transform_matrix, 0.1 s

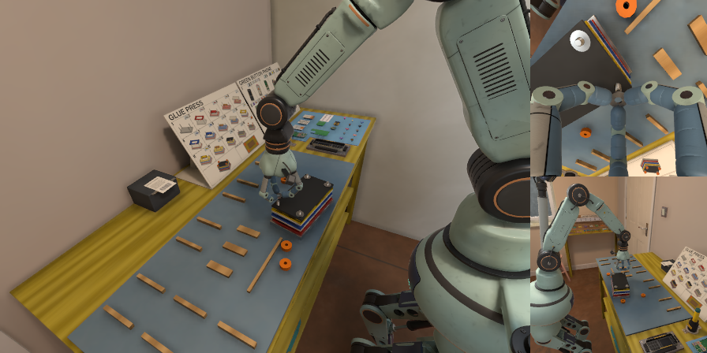R 418 50 119, 0 1 -100, 96 28 1, 16, tips 0 -17 132, 14 7 133, -13 7 133. Base. Camera 160 536 575, 43 -70 -58, -87 -49 -5
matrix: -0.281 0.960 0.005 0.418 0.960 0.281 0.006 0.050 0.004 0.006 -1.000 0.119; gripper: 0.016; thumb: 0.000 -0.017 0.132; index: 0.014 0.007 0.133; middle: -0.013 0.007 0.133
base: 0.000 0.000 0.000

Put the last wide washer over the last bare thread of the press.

matrix: -0.281 0.960 0.005 0.418 0.960 0.281 0.005 0.049 0.004 0.006 -1.000 0.114; gripper: 0.000; thumb: 0.000 -0.014 0.130; index: 0.009 0.005 0.129; middle: -0.007 0.005 0.130
